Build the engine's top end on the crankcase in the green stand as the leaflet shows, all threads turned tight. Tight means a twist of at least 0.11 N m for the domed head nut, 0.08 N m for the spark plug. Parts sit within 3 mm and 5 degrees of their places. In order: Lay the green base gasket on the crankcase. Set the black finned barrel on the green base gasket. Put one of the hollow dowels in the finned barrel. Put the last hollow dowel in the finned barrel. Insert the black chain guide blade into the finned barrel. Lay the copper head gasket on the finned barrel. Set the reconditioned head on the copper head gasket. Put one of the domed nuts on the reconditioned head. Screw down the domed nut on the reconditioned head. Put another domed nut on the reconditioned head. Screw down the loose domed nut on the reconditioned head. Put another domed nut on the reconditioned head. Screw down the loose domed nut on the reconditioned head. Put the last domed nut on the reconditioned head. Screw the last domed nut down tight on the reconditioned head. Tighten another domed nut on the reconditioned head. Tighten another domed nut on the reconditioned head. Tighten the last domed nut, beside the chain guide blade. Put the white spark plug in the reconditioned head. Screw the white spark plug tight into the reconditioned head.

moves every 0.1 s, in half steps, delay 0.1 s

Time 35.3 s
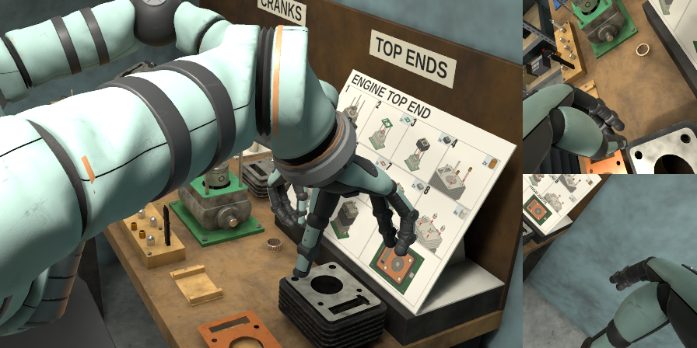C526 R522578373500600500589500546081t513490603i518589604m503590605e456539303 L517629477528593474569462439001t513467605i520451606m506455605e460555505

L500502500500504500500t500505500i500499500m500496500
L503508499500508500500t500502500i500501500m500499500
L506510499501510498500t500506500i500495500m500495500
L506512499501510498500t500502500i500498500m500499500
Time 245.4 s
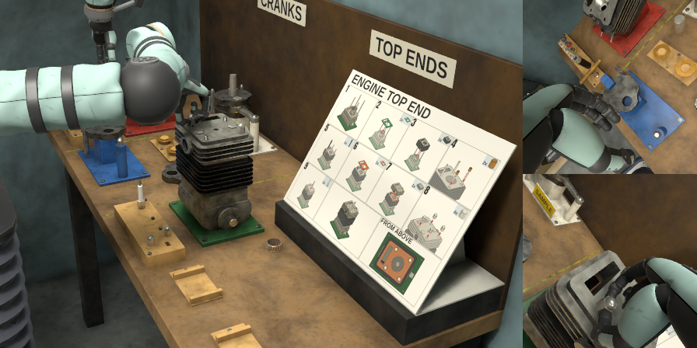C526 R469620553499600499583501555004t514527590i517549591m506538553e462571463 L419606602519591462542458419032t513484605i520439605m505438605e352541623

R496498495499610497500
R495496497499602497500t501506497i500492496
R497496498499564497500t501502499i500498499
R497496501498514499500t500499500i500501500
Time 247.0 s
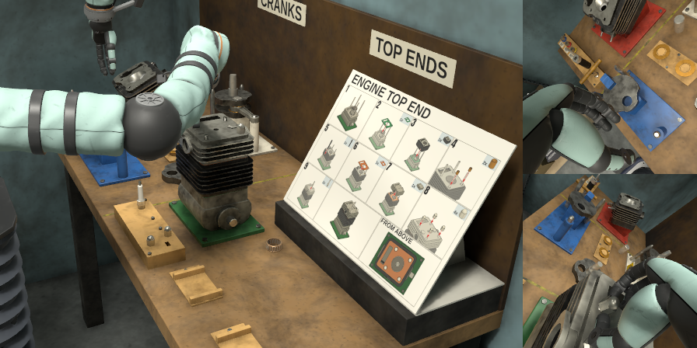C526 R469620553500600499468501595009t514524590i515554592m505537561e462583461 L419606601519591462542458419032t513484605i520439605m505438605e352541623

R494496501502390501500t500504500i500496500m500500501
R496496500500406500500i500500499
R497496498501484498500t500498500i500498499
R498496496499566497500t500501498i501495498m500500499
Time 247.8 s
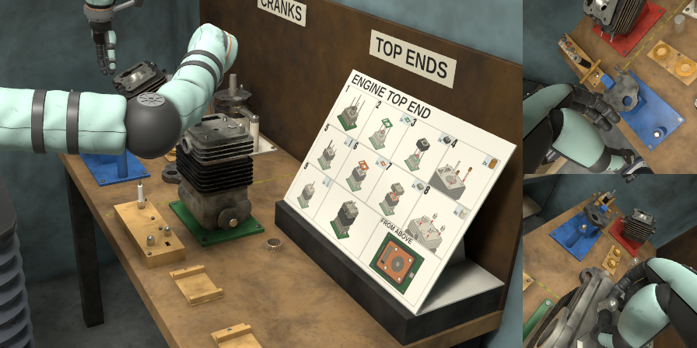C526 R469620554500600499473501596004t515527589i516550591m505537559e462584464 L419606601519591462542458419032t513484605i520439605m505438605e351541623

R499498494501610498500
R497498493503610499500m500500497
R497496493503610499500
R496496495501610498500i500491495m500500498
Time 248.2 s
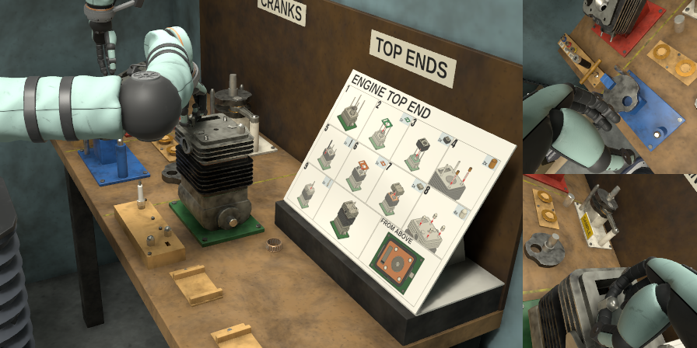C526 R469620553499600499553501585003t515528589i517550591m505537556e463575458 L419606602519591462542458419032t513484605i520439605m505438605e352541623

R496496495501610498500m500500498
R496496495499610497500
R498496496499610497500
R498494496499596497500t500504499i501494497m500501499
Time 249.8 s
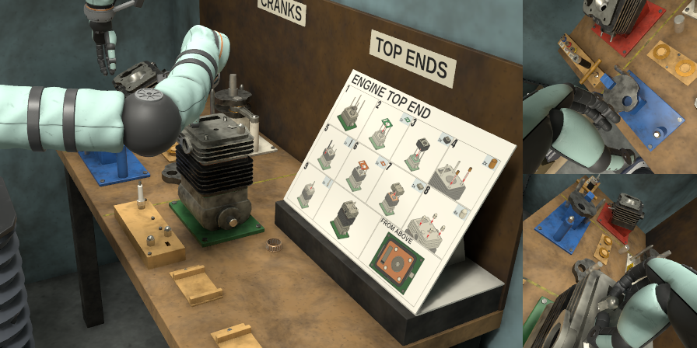C526 R469620553500600499468501595008t515524590i515554592m505536560e462582460 L419606601519591462542458419032t513484605i520439605m505438605e352541623

R494496501500390500500t500504500i500501500
R496496500500406500500
R497496498500482500500t500498499i500497499
R498496496499566497500t500502498i501493498m500500499
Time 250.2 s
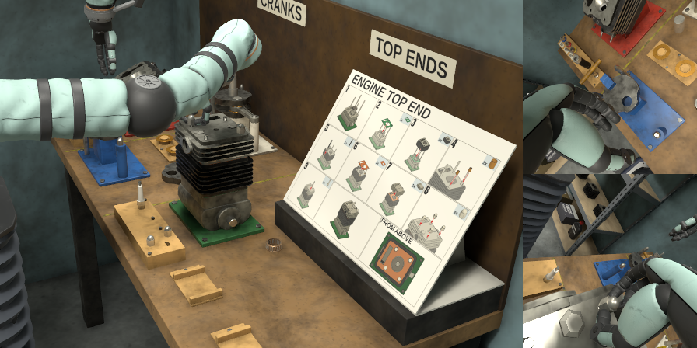C526 R468620554499600500415500552006t515527591i515554592m505537562e458583479 L419606602519591462542458419032t513484605i520439605m505438605e352541623

R500496493499602497500t501507496i502490496m500500497
R500496493501610498500t501508496i502492496
R502498494501612498500t501508497i502491496m500500497
R499498494503610499500i501491495m500500497
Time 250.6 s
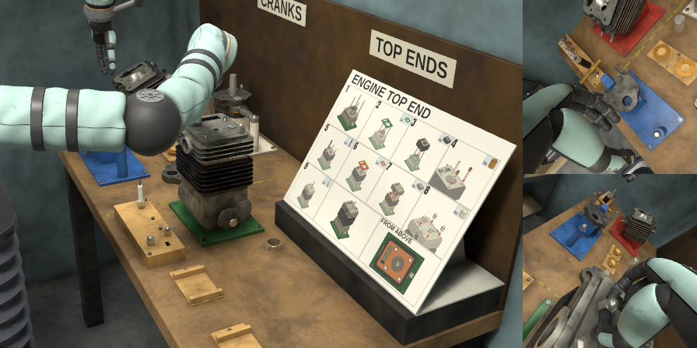C526 R469620554501600498474502596003t515528590i516550591m505537559e462583463 L419606601519591462542458419032t513484605i520439605m505438605e352541623

R499498494503610499500
R499498494502610501500m500500497
R499496494501610498500
R498496496501610498500
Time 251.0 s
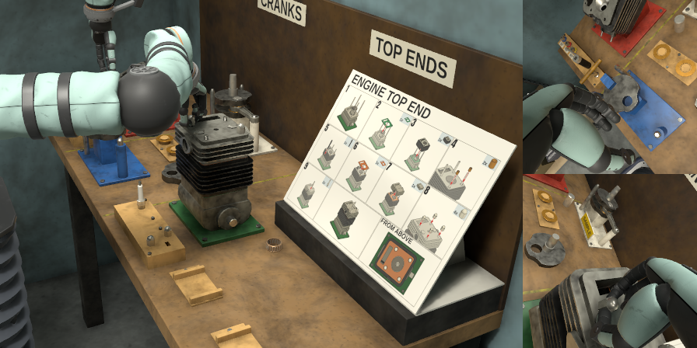C526 R469620553499600499553502584003t515528590i515550591m505537556e462573458 L419606602519591462542458419032t513484605i520439605m505438605e352541623

R498496496501610498500m500500498
R498496496501610498500
R498496496499610497500
R498496496499602497500m500501499
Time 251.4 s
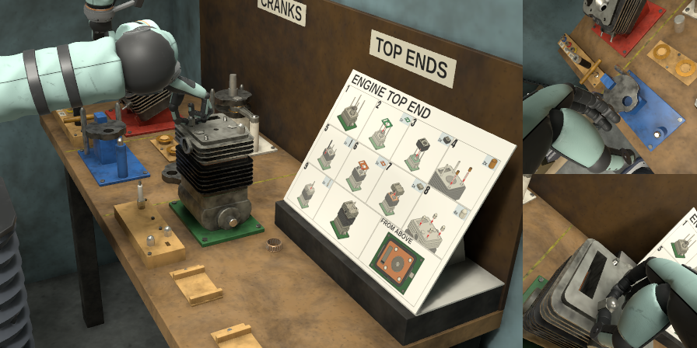C526 R468620553499600500599501517004t515527590i515550591m505537554e459564473 L419606602519591462542458419032t513484605i520439605m505438605e352541623

R497494498499564497500
R499494497499524497500
hold
Rt501506497i501493496
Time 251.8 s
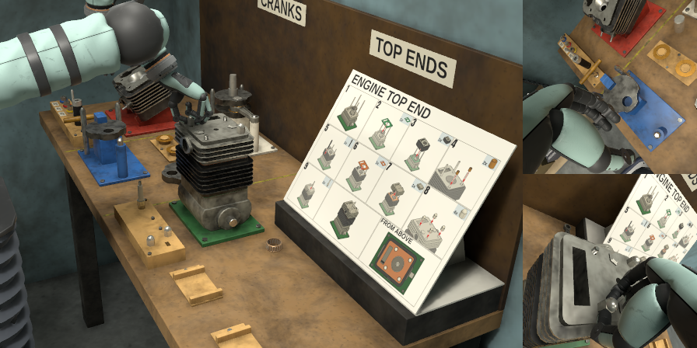C526 R468620552500600500598500478004t514527590i515549591m505538553e454557485 L419606602519591462542458419032t513484605i520439605m505438605e352541623

Rt501505498i501494497
R499494497t500502499i500498499
R499492497502492501500t500499500i500501500
R501494498502460501500t500499500i500502500
R502496497500424500500t500498500i500502500
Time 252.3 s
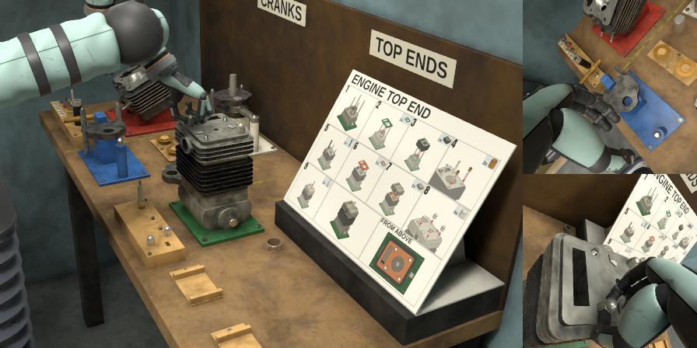C526 R468619553500600500598500481005t514526590i515550592m505538553e454557485 L419606602519591462542458419032t513484605i520439605m505438605e352541623

R500498496500408500500t500497500i500503500
R500498496502404501500t499496501i499503500e527546420
R501498498502404501500t499497500
R500498500500402500500t500500499i499503500m500499504
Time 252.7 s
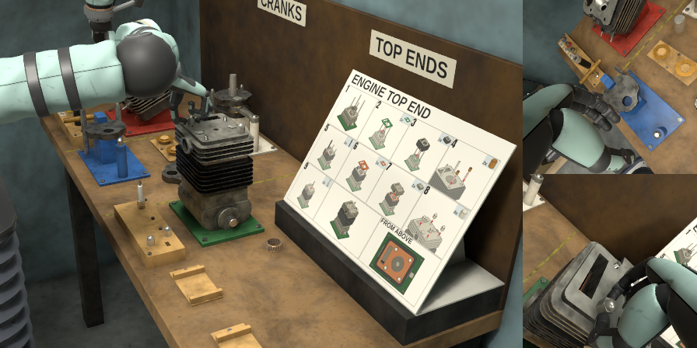C526 R469619553500600500590500543010t514523591i515553592m505538553e461566469 L419606602519591462542458419032t513484605i520439605m505438605e352541623

R500498500500402500500i500502500m500500505
R499498502502404501500t501501500m500500505
R499496502502404501500m500500505
R497496501502404501500m500499504
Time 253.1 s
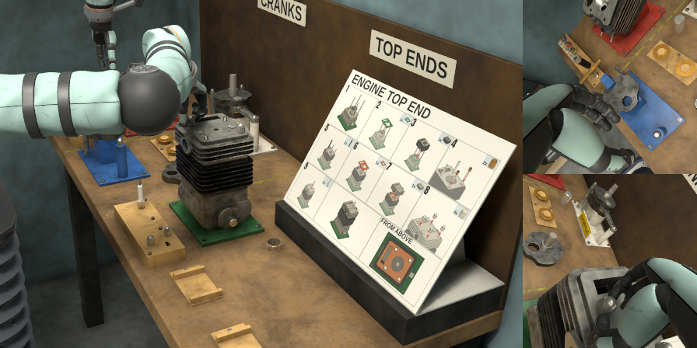C526 R469619553501600499538501593012t514522590i514556592m505537558e462574458 L419606602519591462542458419032t513484605i520439605m505438605e352541623

R497498501502404501500
R497498501502404501500t500503500i500497500m500500502
R496496502502404501500t500505500i500495500
R494496501500404500500i500495500
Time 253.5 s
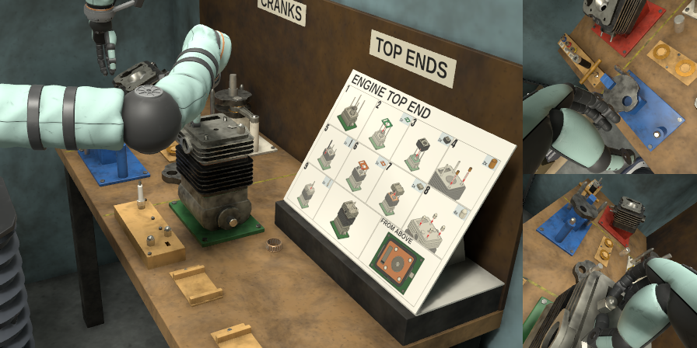C526 R469619553500600500467500594010t514523591i515555592m505536562e462581462 L419606601519591462542458419032t513484605i520439605m505438605e352541623

R493498500500404500500t500503500i500495500
R494496498500418500500t500502500i500500499
R498496496499492497500t500499499i501497498e494514517
R500498496499570497500t500503497i501494496m500500498
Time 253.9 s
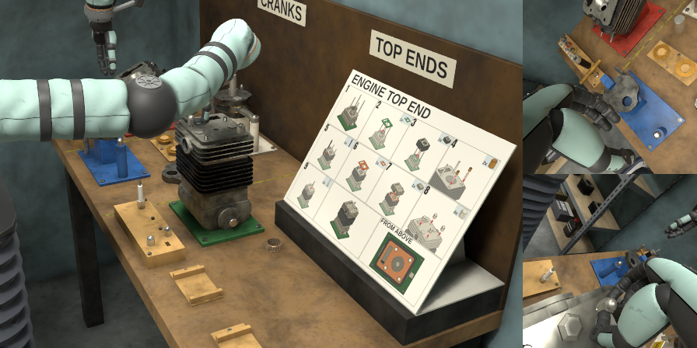C526 R468619554499600500414499551005t514526591i515552593m505537562e458582480 L419606602519591462542458419032t513484605i520439605m505438605e352541623

R501498491500604500500t501507496i502491496m500500497
R501496491500610500500
R502496494501610498500t502508497i502491496m500500497
R500498496501610498500i501491496
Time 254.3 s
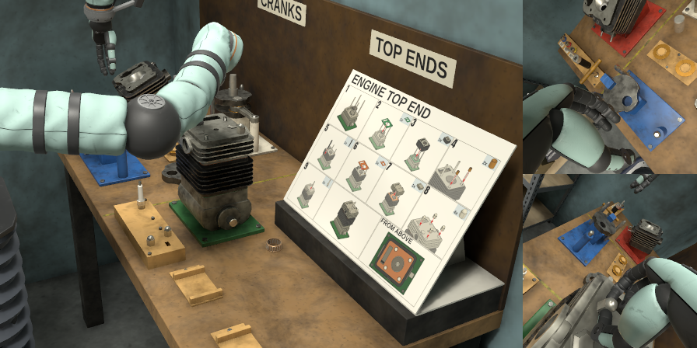C526 R469619554500600499463501593003t514528589i516550591m505537560e461585464 L419606601519591462542458419032t513484605i520439605m505438605e352541623

R499498494502610501500m500500497
R499498494503610499500
R499498494503610499500m500500497
R499498494503610499500
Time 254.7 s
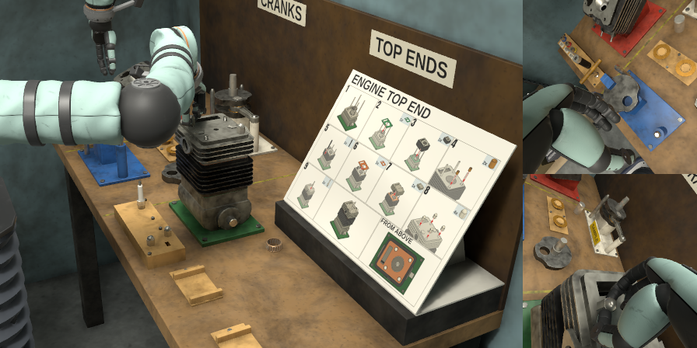C526 R469619553500600499544501590003t515527590i515550591m505537557e462576458 L419606602519591462542458419032t513484605i520439605m505438605e352541623

R498498496501610498500
R498496496498610499500m500501498
R497496498498610499500e467436597
R497496498499596497500t500506498i501494497
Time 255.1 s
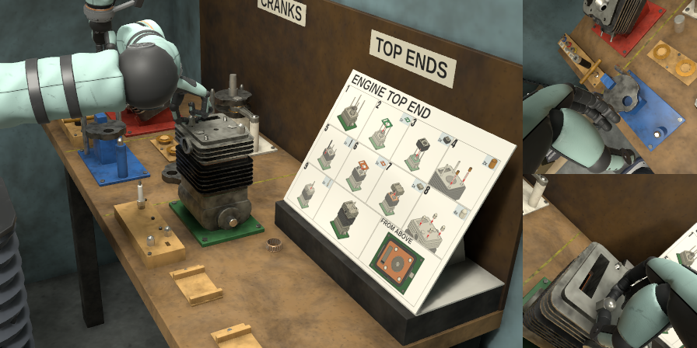C526 R469619552499600500596501528004t515527590i515549591m505537554e460567472 L419606602519591462542458419032t513484605i520439605m505438605e352541623

R499496497499518497500t500502499i500498499m500499501
R501496498500434500500t501500500i500501500
R502498497502398501500t501498500i500501500
R502498497503392499500i500502500
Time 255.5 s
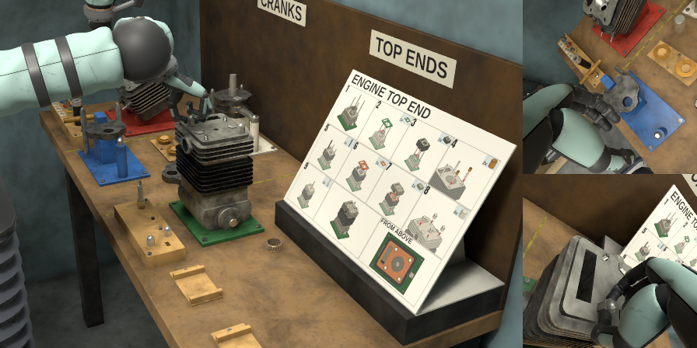C526 R468619553499600499599501514005t514527590i515550592m505537554e458563476 L418606602519591462542458419032t513484605i520439605m505438605e352541623

R501498498501390498500t500497500i500502500
R500498500500390500500t499497500i500503500
R499498502500390500500i500503499
R499496502502390501500t499500500m500500501
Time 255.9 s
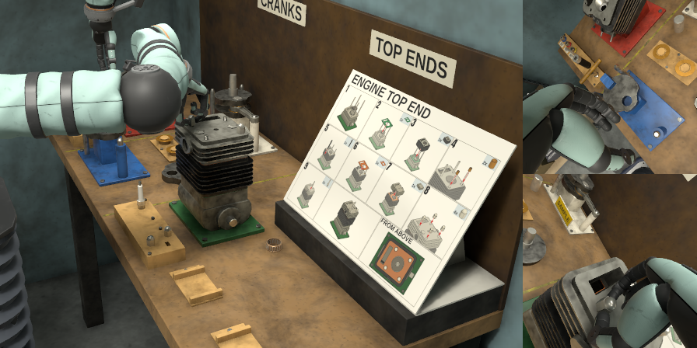C526 R469619553500600499557501582009t515523590i515553592m505537554e462574459 L419606601519591462542458419032t513484605i520439605m505438605e352541623

R499496502501392503500t500501500m500500504
R497498501502392501500t500502500i500498500m500500508
R496498502502390501500t500505501i500496501
R496498502502390501500
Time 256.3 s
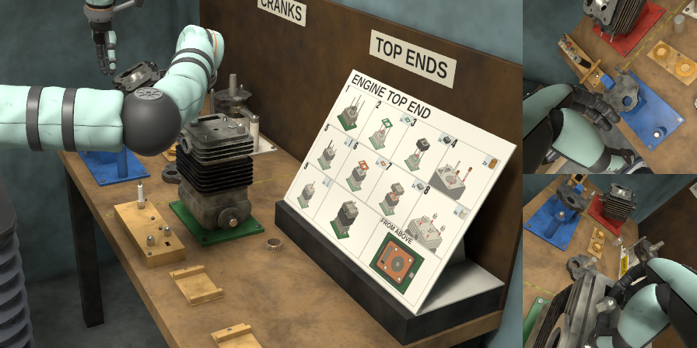C526 R469619553500600499477501597010t514523590i515555591m505536558e462582460 L419606601519591462542458419032t513484605i520439605m505438605e352541623

R494496501502390501500t500504500i499501500
R494496498501406498500
R497496498499484497500t500497499i500498499
R498496496498566499500t501501498i501494498m500500499
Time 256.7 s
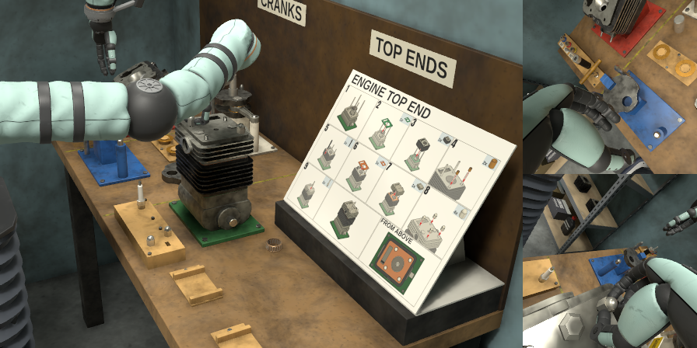C526 R469620554500600501415499552006t514527591i515554592m505537562e458583479 L419606602519591462542458419032t513484605i520439605m505438605e352541623

R500496493498602499500t501506497i502491497m500500497
R501496491501610498500t501508496i502491496
R502496494501610498500m500500497
R500498496502610501500i501491496m500500497
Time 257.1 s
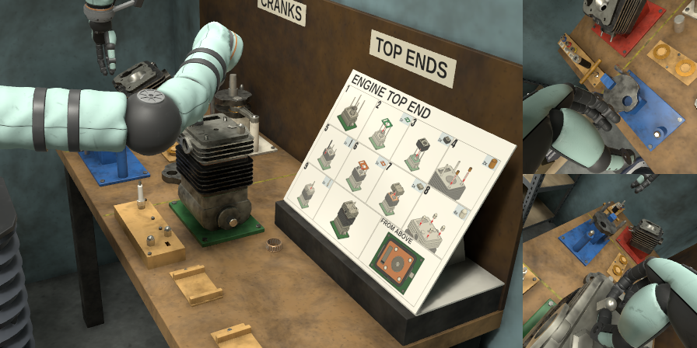C526 R469619554501600499463501593003t515528589i516551591m505537560e462583463 L419606601519591462542458419032t513484605i520439605m505438605e352541623

R499498494503610499500
R499496494501610498500m500500497
R499496494503610499500t501507498
R498496496503610499500m500500498
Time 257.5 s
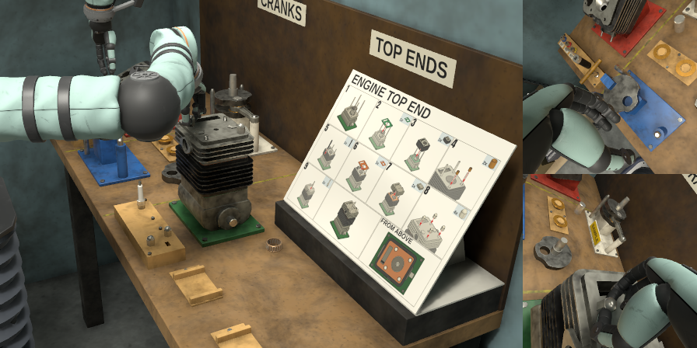C526 R469619553500600499544501590004t515527589i515550591m505537557e462574458 L419606602519591462542458419032t513484605i520439605m505438605e352541623

R498496496501610498500m500500498
R498496496499610497500
R498496496499610497500
R498496496501602498500t500508497m500501499
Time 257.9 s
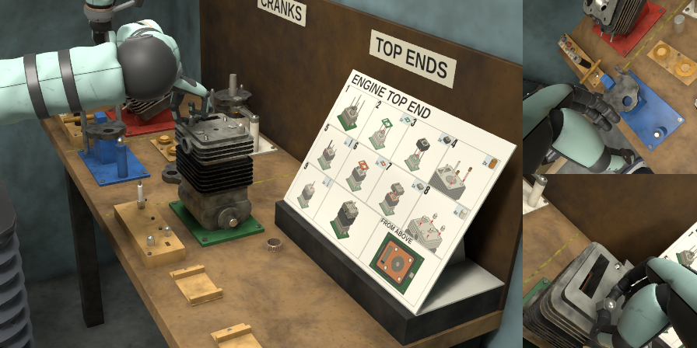C526 R469620553499600500596501527004t515527590i515549591m505537554e459564473 L419606602519591462542458419032t513484605i520439605m505438605e352541623

R498496496499562497500
R499494497498522499500
hold
hold
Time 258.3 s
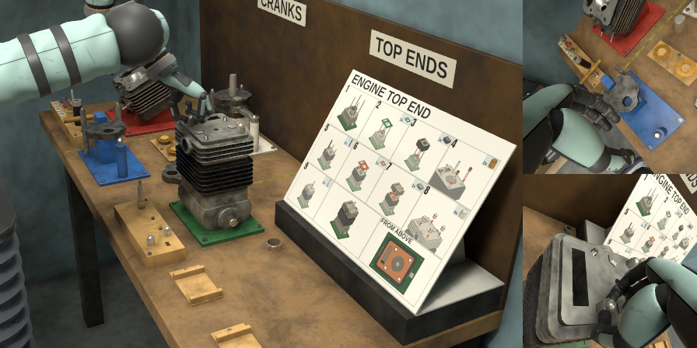C526 R468619552500600500598500479004t514527590i515549591m505538553e454557485 L419606602519591462542458419032t513484605i520439605m505438605e352541623

R499498497t501506497i501494496
R499498497500492500500t500502499i500498499
R501498498502454501500t500499500i500501500
R501500498502412501500t500499500
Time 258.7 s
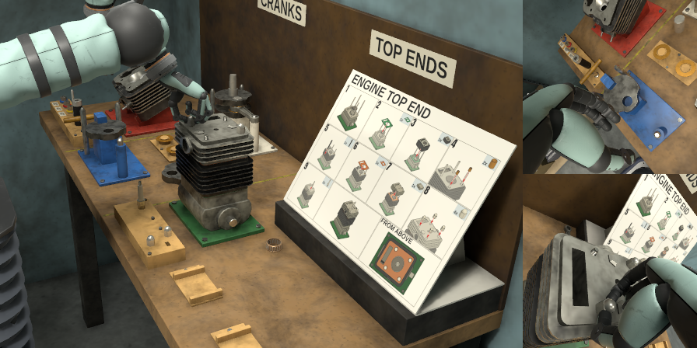C526 R468619552500600500598500481004t514527590i515549591m505538553e454558484 L419606602519591462542458419032t513484605i520439605m505438605e352541623

R502498497500394500500t500498500i500502500
R502498497500392500500t500497500i500502500e526550410
R501498498502390501500t499496500i499504500
R500498500502390501500
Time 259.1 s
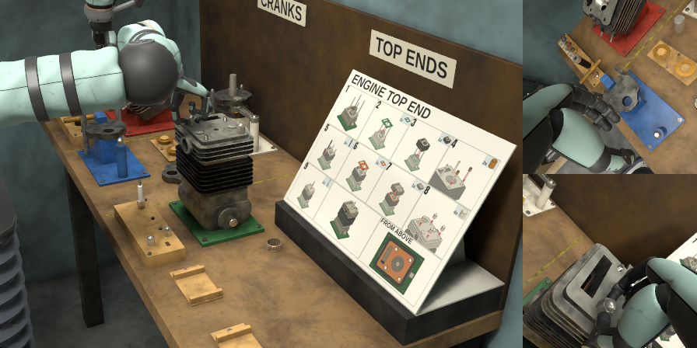C526 R469620553500600499586501552008t514524590i515552592m505538553e461568467 L419606601519591462542458419032t513484605i520439605m505438605e352541623

R499496502503390499500t500499500i500503500m500500501
R499496502503390499500t501501500m500499504
R499496502502390501500i500501500m500500505
R499498502502390501500t501502500i500497500m500499508
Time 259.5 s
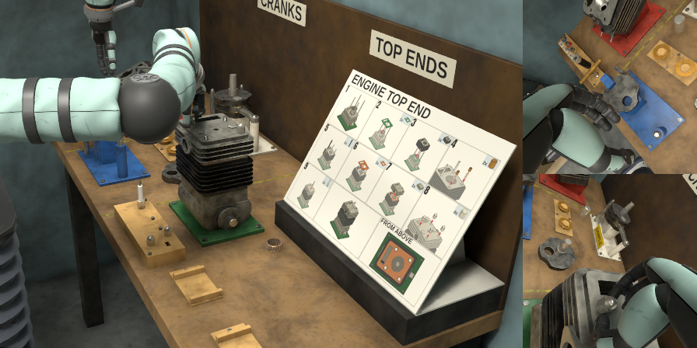C526 R469620553501600499519501598012t514522590i515556592m505537555e463576457 L419606602519591462542458419032t513484605i520439605m505438605e352541623

R496498502502390501500t500505500i500495500
R494496501500392500500t500505500i500495500
R493496500500390500500i500500499
R493496500500404500500i500501499
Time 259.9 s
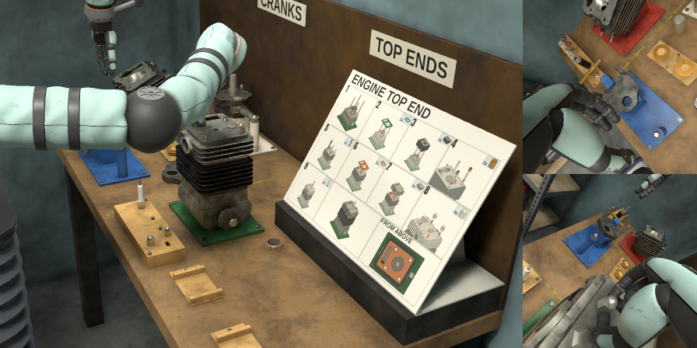C526 R469620554500600500440500580006t514526591i515553592m505536562e461583469 L419606602519591462542458419032t513484605i520439605m505438605e352541623

R497496498501484498500t500497500i500499500e491514525
R500496496499568497500t501501498i501495498m500500499
R501496491500602500500t501505497i501492497m500500497
R501498491500610500500t501508496i502491496
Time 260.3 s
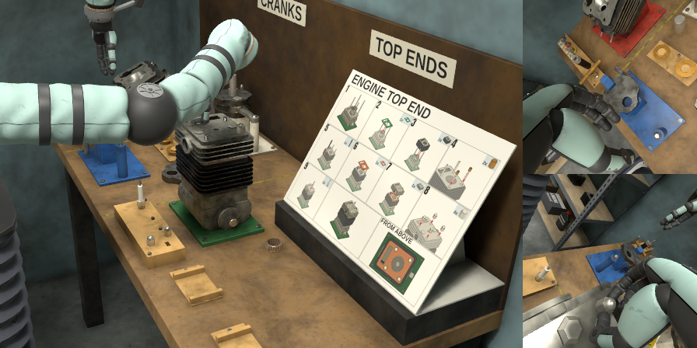C526 R469620554501600500429501570006t514525590i515552591m505536562e460585473 L419606602519591462542458420032t513484605i520439605m505438605e352541623

R502498494500612500500m500500497
R500498496503610499500i502491496m500500497
R499498494503610499500i501491496
R499498494502610501500t501506498m500500497
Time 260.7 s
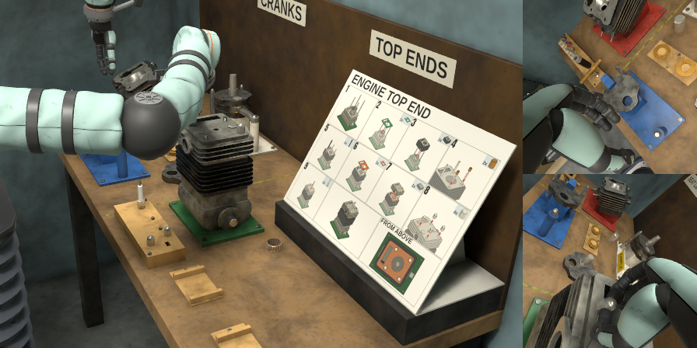C526 R469620554500600499504501600003t515527589i516550591m505536558e462581458 L418606602519591462542458419032t513484605i520439605m505438605e352541623

R499498494500610500500
R499498494501610498500t501507498m500500497
R496498495501610498500
R496498495501610498500
